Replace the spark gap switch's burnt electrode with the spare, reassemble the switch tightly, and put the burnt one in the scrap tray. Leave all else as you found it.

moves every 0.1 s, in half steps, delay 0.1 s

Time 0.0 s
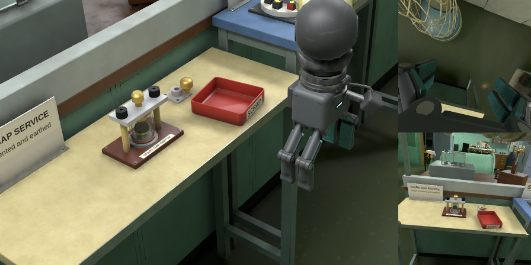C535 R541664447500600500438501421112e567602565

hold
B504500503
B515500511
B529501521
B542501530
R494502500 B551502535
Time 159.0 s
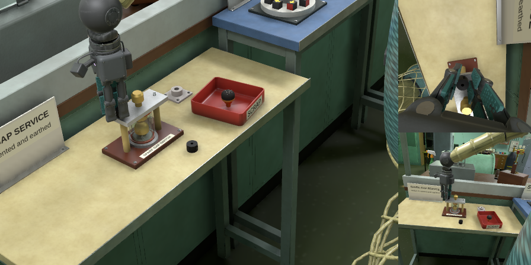C535 R447700550500600500478500597024e530582614

R503498512498608501500
R506498510497608499500
R508498510497610499500
R512498508499610498500e507454454
R511498506500602500500e508456451
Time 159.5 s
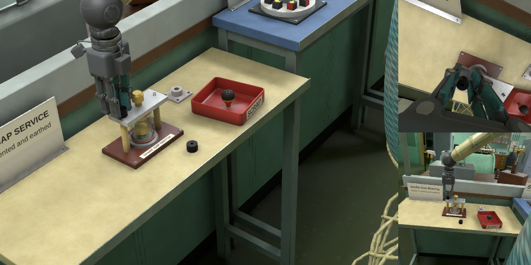C535 R448700554500600500574500568024e532571603

R507498501500562500500e505474470
R502498499500520500500
hold
hold
R496498495500452500510
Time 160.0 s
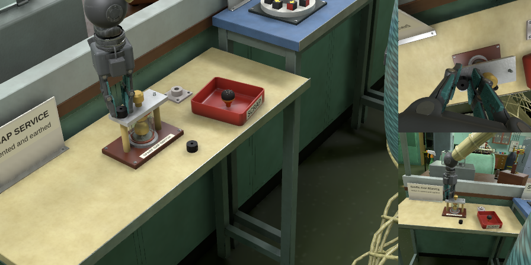C535 R449700554500600500594500535024e533568600

R490498491500406500506
R491498489500390500500e492544544
R492500490500390500500e493542540
R494500485500390500500
R496500486501390502500
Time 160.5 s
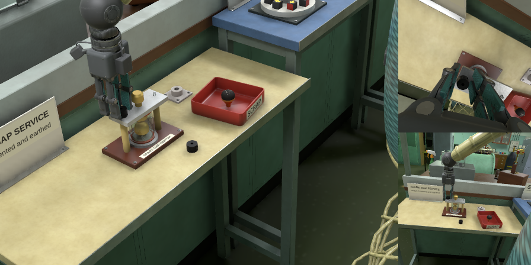C535 R447699552500600500533500594031e531579611

R501502487501392502500
R504500488500392500500
R507500486502392499500e497534523
R508500488501392502500e500528522
R511500489500390500500e501530523
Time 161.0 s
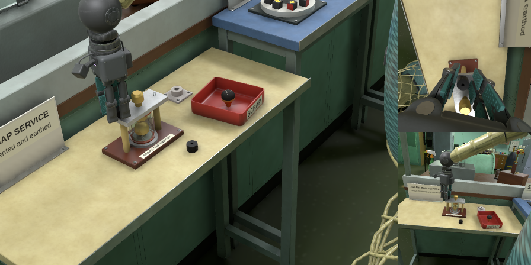C535 R448700548500600500434500575031e530589619

R513500495500390500500
R512500497500394500500
R514502498500396500500
R515502500503396501500
R512500504503396501500
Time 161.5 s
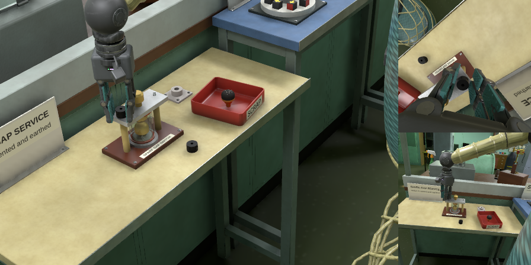C535 R451700547500600500402500482031e531597627

R510500504500396500500
R510500509500396500500
R507500512502398499500
R505500511502400499500
R502500506500446500470
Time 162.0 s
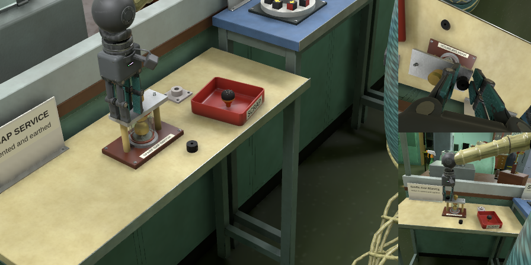C535 R454699549500600500461500408031e532604633

R500500496500528500500e499486492
R497498488500582500500
R493498488500600500500
R491498489500604500500
R490498491497606499500
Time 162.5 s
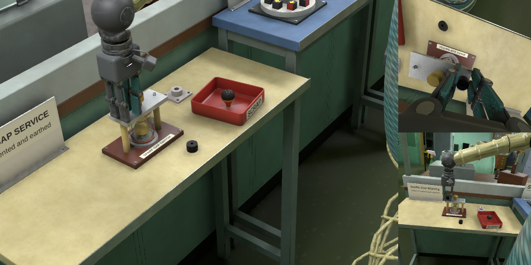C535 R453700548500600500424500435024e531600628

R489498494498604501500
R488498496500604500500
R488498498500604500500e495468472
R487498501500606500500e497466473
R489498505498608501500e498468475
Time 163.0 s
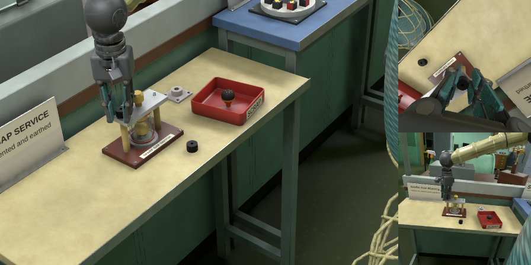C535 R449700547500600500404500529024e530592622

R490498506498608501500e501468476
R490498508500610500500e500468474
R494498511499610498500e502466473
R496498510497608499500
R500498511498608501500
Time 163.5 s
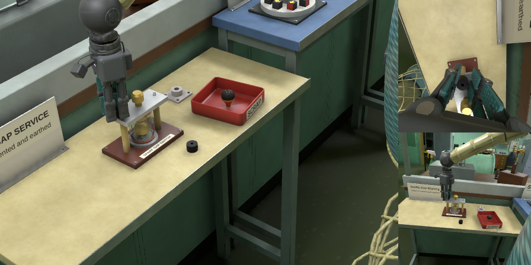C535 R447700549500600500468500595024e530585616

R503498512500610500500
R505498511499608498500e507456465
R508498510497608499500
R510498509500608500500
R511498506500602500500
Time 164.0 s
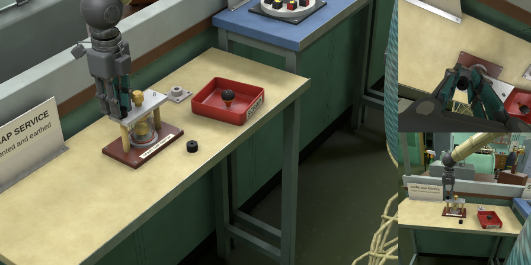C535 R448700554500600500573500568024e532572605

R508498503500562500500
R502498499500520500500
hold
hold
R496498495500454500510e497516519
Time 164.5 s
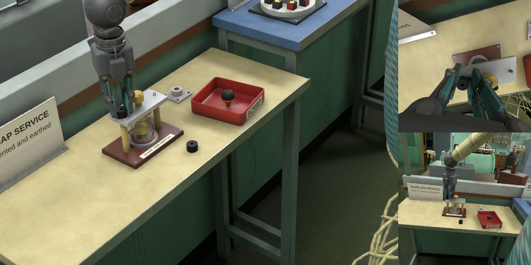C535 R449700554500600500594500535024e532569601

R490498491500406500506
R490498491500390500500
R492500492501390502500
R495500487501392502500e494540533
R498500484500392500500e494538526
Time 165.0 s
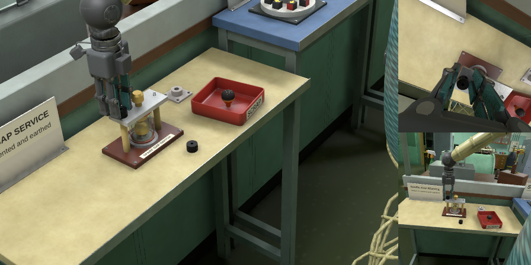C535 R447700552500600500532500595030e531580612

R500500485500392500500
R504500488501390502500
R506500489501390502500
R508500488502392499500
R511500489502392499500
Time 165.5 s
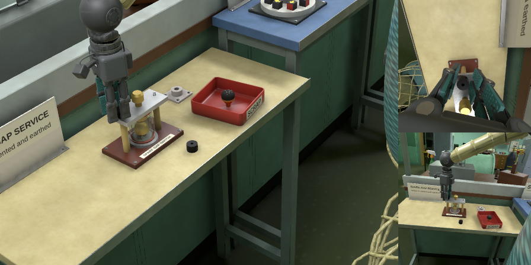C535 R448700548500600500434500575030e530590620

R512500493500392500500e503524523
R512500497500394500500
R514500498500396500500
R513502501500396500500
R512502504501396502500
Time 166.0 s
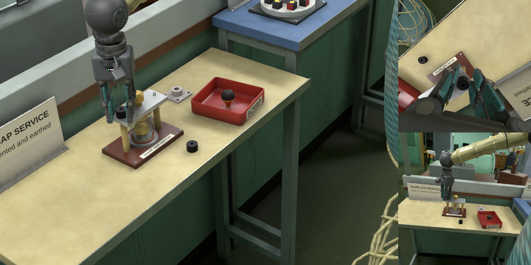C535 R451700547500600500402500483030e531598627

R513500505501396502500
R510498509502396499500
R508500510502398499500
R505502511502400499500
R502500506500446500470
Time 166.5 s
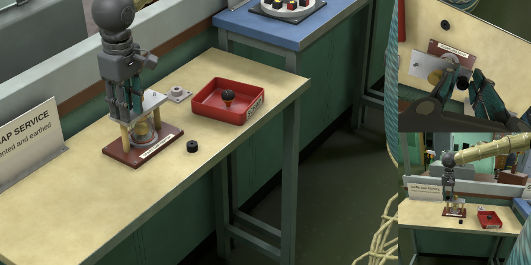C535 R454700549500600500460500408030e532605633

R498500496500526500500
R495498489500582500500
R493498488500600500500
R491498489500604500500e493468473
R490498491498604501500
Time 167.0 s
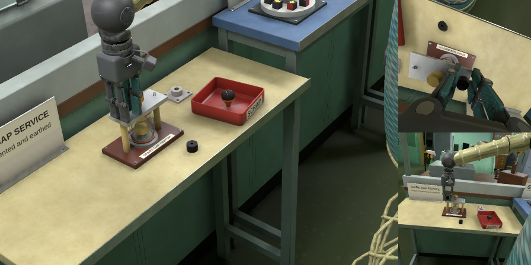C535 R453700548500600500424500435024e531600629

R489498494498604501500
R488498496498604501500
R487498499498604501500
R488498503498606501500
R489498505500608500500e498468475
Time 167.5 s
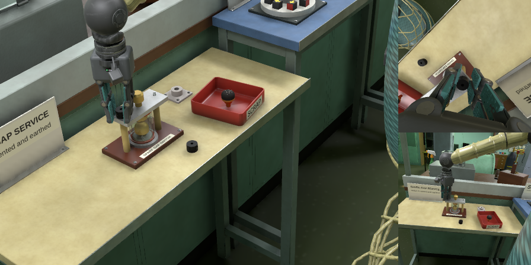C535 R450700547500600500402500519024e530595624

R490498506500610500500e499464472
R492498508500610500500e499466472
R494498511497610499500e503464475
R496498512497608499500
R501498513500608500500
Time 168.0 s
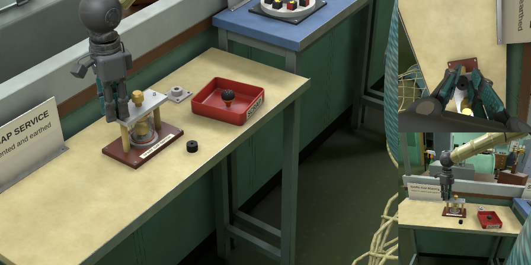C535 R447700550500600500478500597024e530584615

R503498512500610500500
R506498510497608499500
R508498510497608499500e508456462
R510498509497608499500
R511498506500602500500
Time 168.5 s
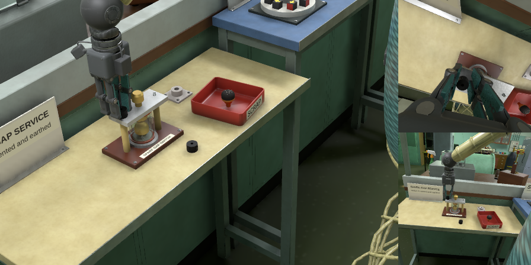C535 R448700554500600500573500568024e532573605

R508498503500562500500
R502498499500520500500
hold
R500498500500500500500
hold
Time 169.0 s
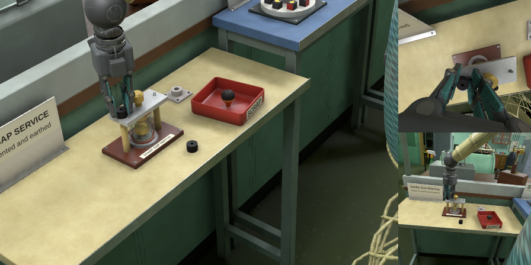C535 R449700554500600500594500535024e533569602

R499498498500492500510
R496498495500452500506
R491498493500412500500
R490500491500394500500e491542541
R492502490501392502500
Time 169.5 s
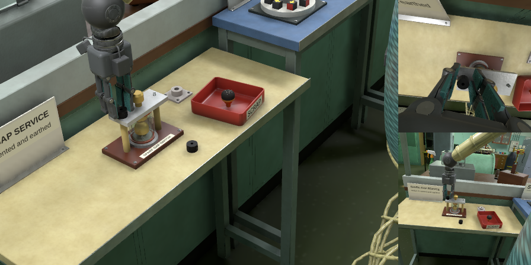C535 R447700553500600500560500580031e531576609

R495500487501392502500
R498500484502390499500
R501500487502392499500
R503502486500392500500e497534525
R505500487501392502500e499532524
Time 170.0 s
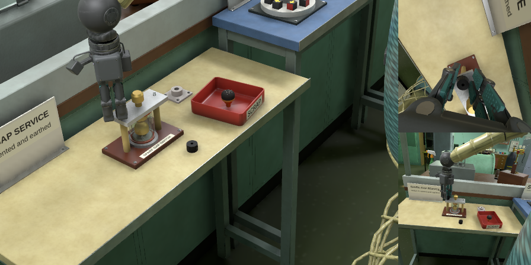C535 R447700549500600500461500592031e530587617

R510500487501390502500e501530523
R511500491500390500500
R512500493500392500500
R514500496500394500500
R514500498502394499500
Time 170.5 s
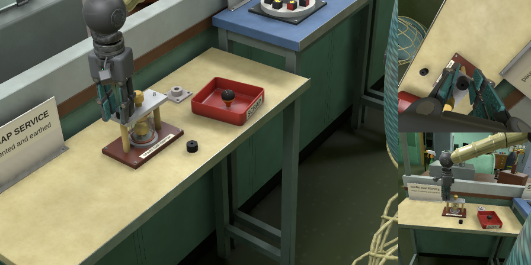C535 R450700547500600500401500512031e530596625

R512500502502396499500
R512502504500398500500
R511500506500396500500
R510500509500396500500
R508500510500398500500e505516517
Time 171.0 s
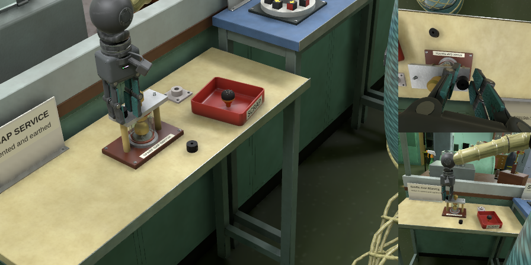C535 R453700548500600500436500423031e532603631

R506500510503400501500
R502500506503446501469
R498502496500528500500
R495498489499582498500
R493498488497602499500
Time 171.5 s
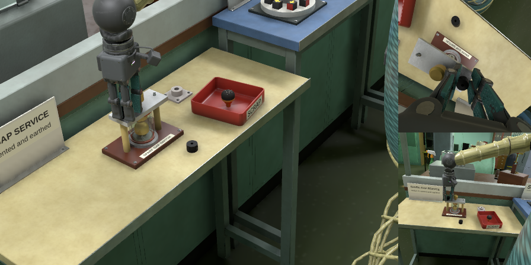C535 R454700548500600500447500415024e532603631

R491498489498604501500
R490498491500604500500
R489498494500604500500
R488498496498604501500
R487498501498604501500
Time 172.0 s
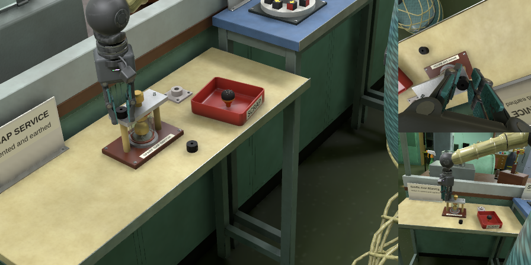C535 R450700547500600500400500499024e530597625

R488498503500606500500e498468475
R489498505500608500500e499464472
R490498506500610500500
R493498509500608500500
R496498510500608500500
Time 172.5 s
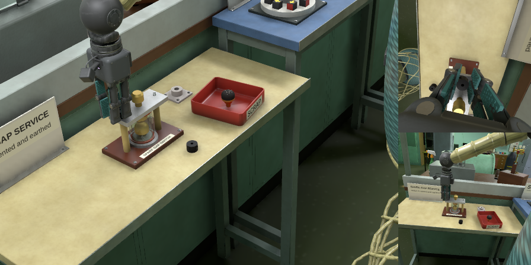C535 R447700549500600500448500586024e530589619

R498498512499610498500
R501498513499610498500e503460471
R503498512497608499500e506454467
R506498510497608499500e507458469
R508498510499610498500
